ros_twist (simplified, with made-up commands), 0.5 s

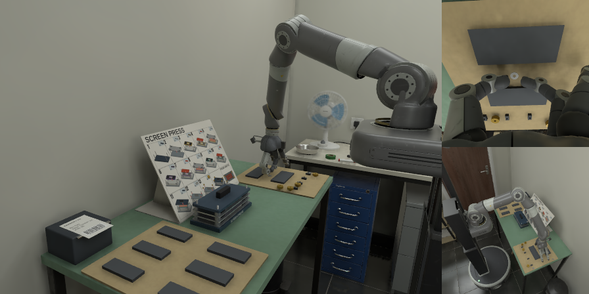R 534 -342 24, 0 0 -100, -11 -99 0, 20, tips 0 -23 158, 30 125 156, 0 20 160, -30 125 157. Base. Camera 89 968 481, 46 -85 -24, -88 -48 2

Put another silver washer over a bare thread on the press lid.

twist: {linear: {x: 0.000, y: 0.001, z: -0.028}, angular: {x: 0.00, y: 0.00, z: 0.00}}
gripper: {position: 0.020}
thumb: {thumb_x: 0.000, thumb_y: 0.000, thumb_z: 0.000}
index: {index_x: 0.000, index_y: 0.000, index_z: 0.000}
middle: {middle_x: 0.000, middle_y: 0.000, middle_z: 0.000}
ring: {ring_x: 0.000, ring_y: 0.000, ring_z: 0.000}
cmd_vel: {linear: {x: 0.000, y: 0.000}, angular: {z: 0.000}}
